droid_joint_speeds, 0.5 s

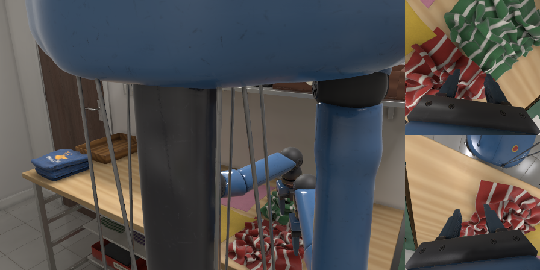R joints -25 -17 121 -5 -95 -4, 346 -112 98, 18 -1 -98, -47 88 -9, 51. L joints -28 19 80 -7 -87 -118, 550 -1 99, 24 1 -97, 55 -82 13, 56. Torso joints 789. Base. Camera -517 -304 724, 80 51 -30, 53 -85 -2

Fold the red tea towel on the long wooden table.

[-0.13, -0.11, -0.01, 0.02, 0.08, 0.71, 0.58, -0.24, 0.21, -0.37, -0.07, 0.16, -0.37, 0.53, 0.000, 0.000, 0.000, 0.000]
